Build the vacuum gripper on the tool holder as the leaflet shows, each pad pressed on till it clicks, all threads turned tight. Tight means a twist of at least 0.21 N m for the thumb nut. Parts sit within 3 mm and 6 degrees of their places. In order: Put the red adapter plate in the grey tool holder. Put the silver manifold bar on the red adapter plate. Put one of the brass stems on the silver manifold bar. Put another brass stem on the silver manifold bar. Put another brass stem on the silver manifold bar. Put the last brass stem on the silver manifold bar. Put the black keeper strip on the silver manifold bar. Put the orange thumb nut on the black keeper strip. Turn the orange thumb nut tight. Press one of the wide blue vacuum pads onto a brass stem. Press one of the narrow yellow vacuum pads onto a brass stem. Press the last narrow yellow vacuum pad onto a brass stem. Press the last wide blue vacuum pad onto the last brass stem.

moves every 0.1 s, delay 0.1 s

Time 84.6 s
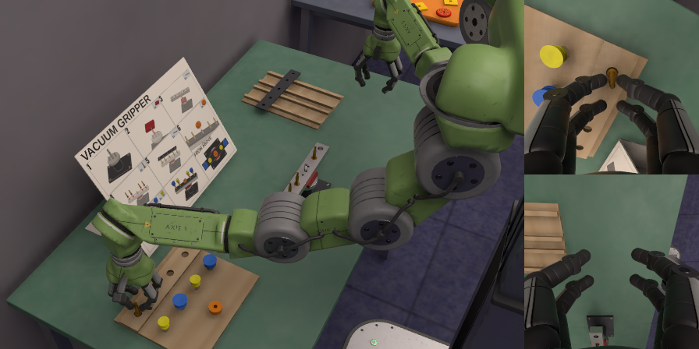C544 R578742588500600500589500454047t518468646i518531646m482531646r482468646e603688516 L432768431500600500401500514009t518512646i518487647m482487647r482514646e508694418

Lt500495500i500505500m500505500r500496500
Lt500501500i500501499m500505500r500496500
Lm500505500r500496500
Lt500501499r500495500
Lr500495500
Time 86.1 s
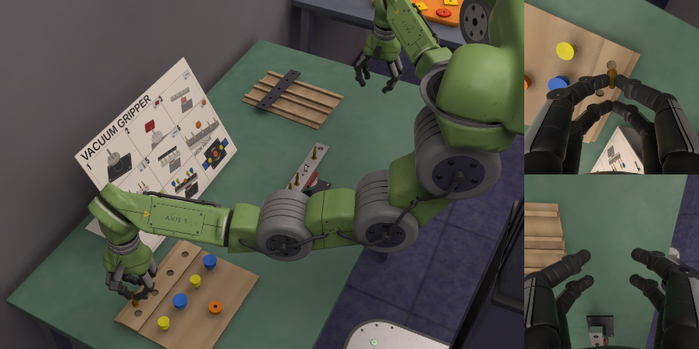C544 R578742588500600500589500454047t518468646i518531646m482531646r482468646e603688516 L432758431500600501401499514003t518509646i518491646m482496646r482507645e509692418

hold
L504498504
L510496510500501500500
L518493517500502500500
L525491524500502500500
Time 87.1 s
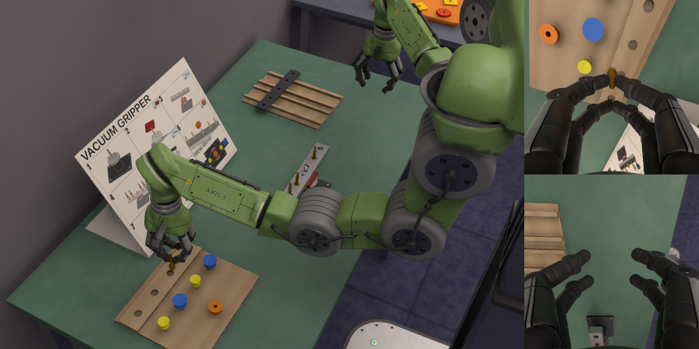C544 R578742588500600500589500454047t518468646i518531646m482531646r482468646e603688516 L453751452499600500402499520002t518509646i518491646m482496646r482507645e524697424

L536488537501503499500
L536487538501503499500
L537487538500504499500
L537487538500504499500
L537487538500503499500
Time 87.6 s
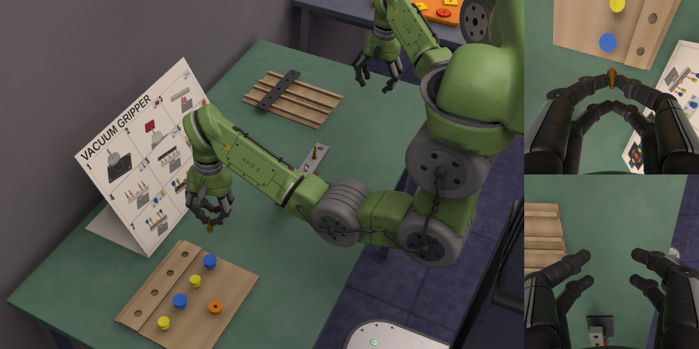C544 R578742588500600500589500454047t518468646i518531646m482531646r482468646e603688516 L473744472499600500404499527003t518509646i518491646m482496646r482507645e535697429

L536488537500503499500
L536488537501504498500
L536487537501504499500
L537487537500503499500
L537487537500503499500
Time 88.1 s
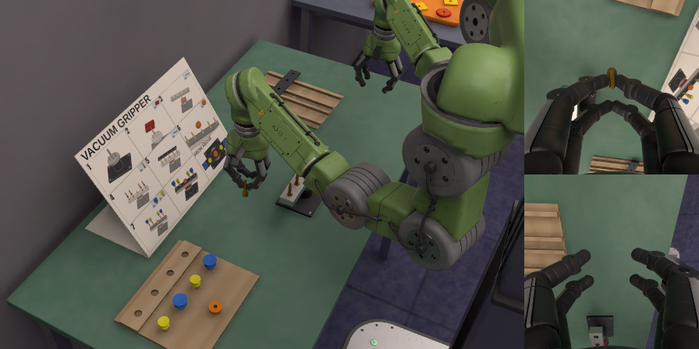C544 R578742588500600500589500454047t518468646i518531646m482531646r482468646e603688516 L493737493499600500406499533003t518509646i518491646m482496646r482507645e542693436

L536488537501503499500
L536491537501503499500
L537493537500504500500
L537496537500504500500
L537498537501504499500
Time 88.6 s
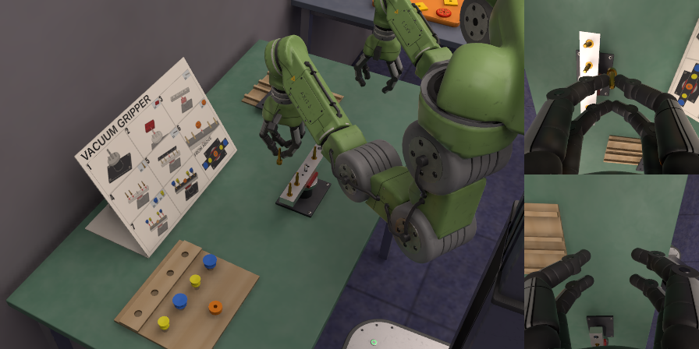C544 R578742588500600500589500454047t518468646i518531646m482531646r482468646e603688516 L513733514499600499408500539003t518509646i518491646m482496646r482507645e547687446

L536499537501503499500
L535499536501503500500
L531499530501503500500
L525500524
L520503519501502500500
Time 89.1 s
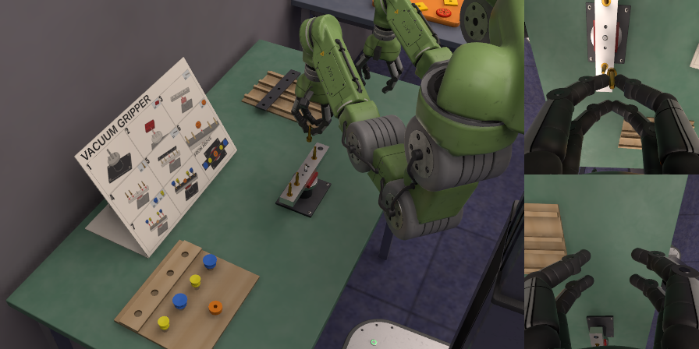C544 R578742588500600500589500454047t518468646i518531646m482531646r482468646e603688515 L531733533500600499410500544003t518509646i518491646m482496646r482507645e552682459

L515508515
L512515511501501500500
L509520508501501500500
L506522504
L503521501
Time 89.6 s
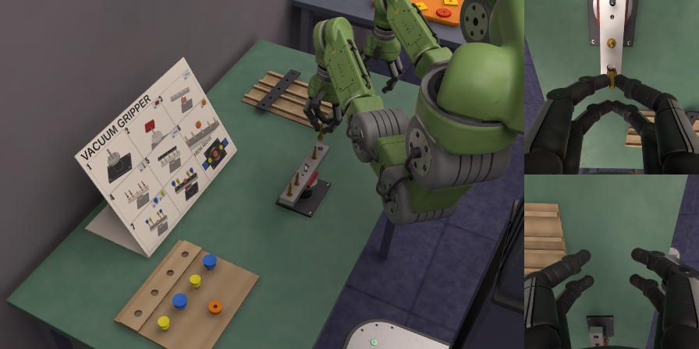C544 R578742588500600500589500454047t518468646i518531646m482531646r482468646e603688515 L538740541500600499411500547003t518509646i518491646m482496646r482507645e555683465

L501512500
L501503499
hold
hold
hold
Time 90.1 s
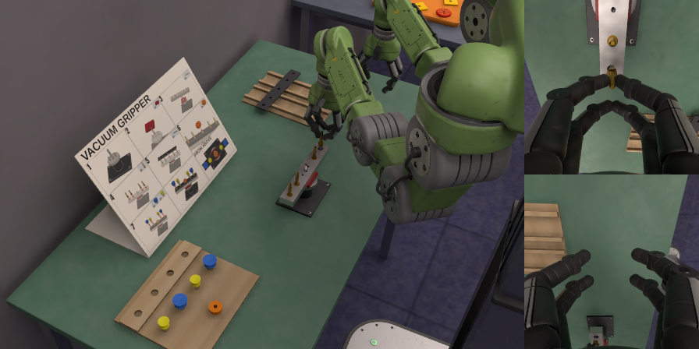C544 R578742588500600500589500454047t518468646i518531646m482531646r482468646e603688515 L539745541500600500411500546002t518509646i518491646m482496646r482507645e555685465

hold
L500499498
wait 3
L501500498
L501502499
L501504499
L500505499
L500506499
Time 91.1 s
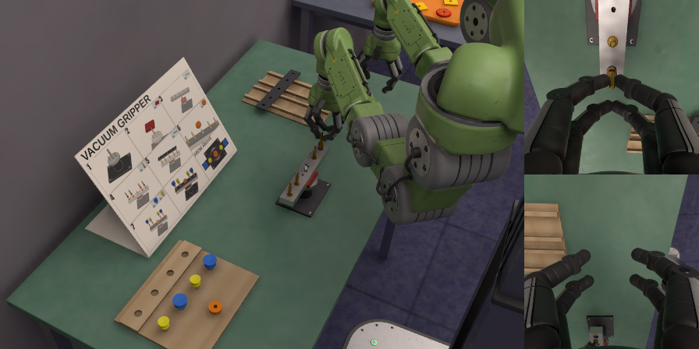C544 R578742588500600500589500454047t518468646i518531646m482531646r482468646e603688515 L539746541500600500411500546002t518509646i518491646m482496646r482507645e555686465

L501506499
L501506498
L501506498
hold
hold
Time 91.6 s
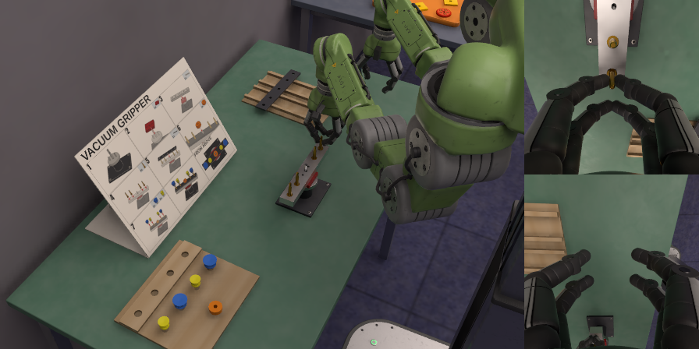C544 R578742588500600500589500454047t518468646i518531646m482531646r482468646e603688515 L539749541500600500411500546002t518509646i518491646m482496646r482507645e555687465

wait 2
Lt500495498i500508497m500508497r500493497
Lt500501500i500501500m500501500r500499500
Li500499500m500499500r500501500
Lt500501500i500498500m500499500r500501500
Lt500501499i500498499m500498499r500502499
Lt500502499i500498499m500498499r500502499
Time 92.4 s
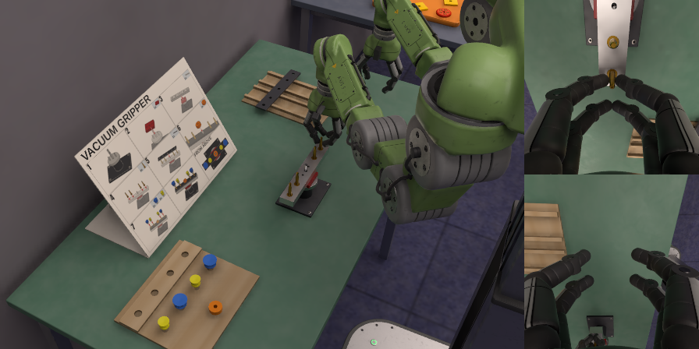C544 R578742588500600500589500454047t518468646i518531646m482531646r482468646e603688515 L539750541500600500411500546006t518511646i518489646m482494647r482509646e555687465

Lt500508500i500492500m500488500r500509500
Lt500507501i500494501r500509501
Lt500504501i500495501
hold
R497501500 L500494498m500498500
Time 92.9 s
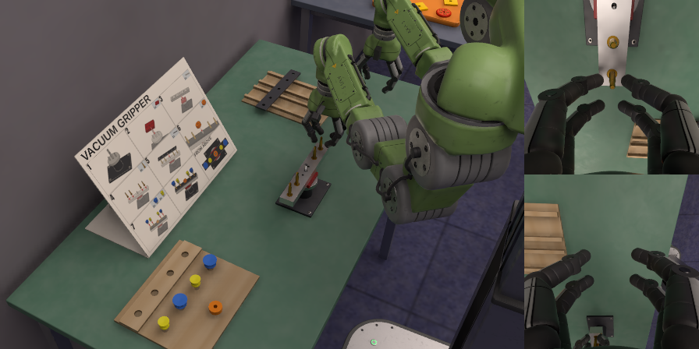C544 R578742588500600500589500454047t518468646i518531646m482531646r482468646e603688515 L539750541500600500411500546020t518519646i518482646m482483646r482517646e555687465

R491503503500501500500e495506508 L500483498
R482506507500503500500 L497475495500497500500r500501500
R472510512500504500500 L493473489500492500500
R464513516501505500500 L488480481500486500500
R460515517501505500500 L483490473499480499500
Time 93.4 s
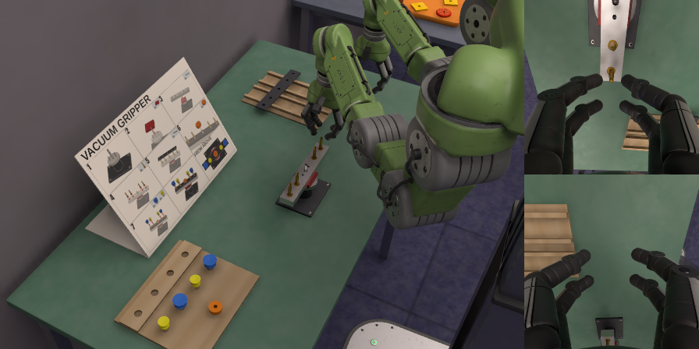C544 R570745592500600499587499450047t518468646i518531646m482531646r482468646e600690521 L537741539499600501409499541021t518519647i518481647m482481646r482519646e555685463

R458516518501506501500 L478497466499475499500
R457516519501506501500 L474499461499470500500
R457516519501506501500 L472500457499468500500
R457516519502506501500 L472500457499467500500
R460515517502505501500 L472500457499467500500
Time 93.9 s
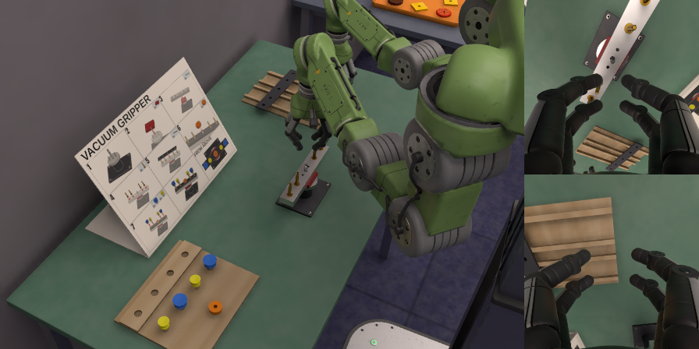C544 R550753602501600499582498442047t518468646i518531646m482531646r482468646e586691537 L526738524500600501400500500021t518519647i518481647m482481646r482519646e552686449

R466512515501504501500 L472500457499467500500
R474509512501504502500 L472501456499467499500
R482506508502503502500 L472501457499467499500
R491503503 L472502457499467500500
R497500500 L472506456499467501500
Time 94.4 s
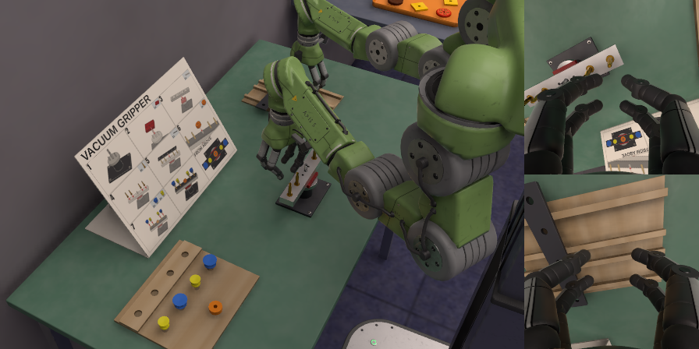C544 R530761611501600499576499435047t518468646i518531646m482531646r482468646e574686548 L509738499501600501422501438021t518519647i518481647m482481646r482519646e551687434

R500499499 L472510457499468500500
L472512458500468500500
L472513458500467500500
L472514458499468500500
L472514458499468501500
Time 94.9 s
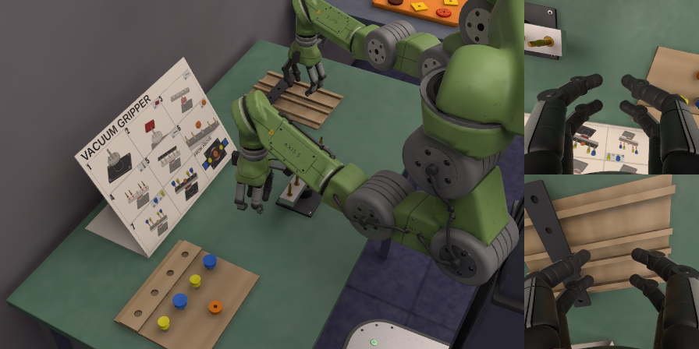C544 R529761611500600500576500435047t518468646i518531646m482531646r482468646e574687549 L493744477501600501473501404021t518519647i518481647m482481646r482519646e550688424

L473514458499468501500
L473513458499468501500
L473513458500468501500
L472513458500468501500
L472513459500468501500
